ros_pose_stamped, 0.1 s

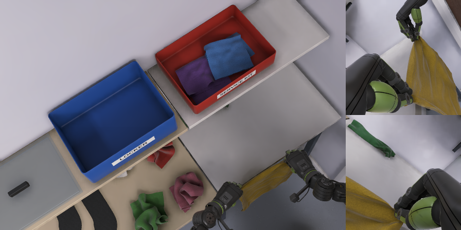R 452 -195 77, 41 -4 -91, 91 -7 41, 0, tips 14 40 124, 20 49 125, 4 50 125, -12 47 121, -27 49 109. L 454 35 76, 9 -39 -91, -22 89 -41, 0, tips 14 -39 126, 20 -50 125, 4 -51 126, -13 -47 122, -28 -49 110. Base. Camera 155 321 1932, 36 -13 -92, -55 -83 -10
right_pose: {position: {x: 0.4521, y: -0.1953, z: 0.0772}, orientation: {x: 0.718, y: 0.664, z: 0.139, w: 0.156}}
right_gripper: {position: 0.0000}
right_thumb: {thumb_x: 0.0144, thumb_y: 0.0405, thumb_z: 0.1243}
right_index: {index_x: 0.0204, index_y: 0.0494, index_z: 0.1253}
right_middle: {middle_x: 0.0038, middle_y: 0.0502, middle_z: 0.1252}
right_ring: {ring_x: -0.0124, ring_y: 0.0472, ring_z: 0.1214}
right_little: {little_x: -0.0272, little_y: 0.0488, little_z: 0.1092}
left_pose: {position: {x: 0.4539, y: 0.0346, z: 0.0762}, orientation: {x: -0.116, y: 0.971, z: -0.206, w: 0.024}}
left_gripper: {position: 0.0000}
left_thumb: {thumb_x: 0.0145, thumb_y: -0.0388, thumb_z: 0.1258}
left_index: {index_x: 0.0200, index_y: -0.0497, index_z: 0.1253}
left_middle: {middle_x: 0.0037, middle_y: -0.0508, middle_z: 0.1260}
left_ring: {ring_x: -0.0127, ring_y: -0.0471, ring_z: 0.1218}
left_little: {little_x: -0.0281, little_y: -0.0495, little_z: 0.1095}
base: {forward: 0.0000, left: 0.0000, turn_left: 0.000}

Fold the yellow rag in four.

right_pose: {position: {x: 0.4677, y: -0.1954, z: 0.0589}, orientation: {x: 0.720, y: 0.666, z: 0.130, w: 0.146}}
right_thumb: {thumb_x: 0.0189, thumb_y: 0.0696, thumb_z: 0.1102}
right_index: {index_x: 0.0192, index_y: 0.0316, index_z: 0.1177}
right_middle: {middle_x: 0.0046, middle_y: 0.0428, middle_z: 0.1213}
right_ring: {ring_x: -0.0124, ring_y: 0.0471, ring_z: 0.1214}
right_little: {little_x: -0.0271, little_y: 0.0487, little_z: 0.1092}
left_pose: {position: {x: 0.4690, y: 0.0347, z: 0.0580}, orientation: {x: -0.125, y: 0.971, z: -0.202, w: 0.026}}
left_thumb: {thumb_x: 0.0185, thumb_y: -0.0741, thumb_z: 0.1090}
left_index: {index_x: 0.0193, index_y: -0.0316, index_z: 0.1174}
left_middle: {middle_x: 0.0047, middle_y: -0.0411, middle_z: 0.1209}
left_ring: {ring_x: -0.0127, ring_y: -0.0478, ring_z: 0.1218}
left_little: {little_x: -0.0280, little_y: -0.0494, little_z: 0.1095}
base: {forward: -0.0001, left: 0.0000, turn_left: 0.000}
